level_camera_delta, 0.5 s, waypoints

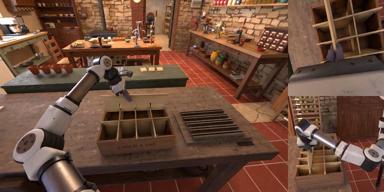R -79 395 520, 46 89 4, 9 -1 -100, 5. Base. Camera 1409, 0 59 81, 100 0 0

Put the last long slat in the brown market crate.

R496544499501500496495 B500500500
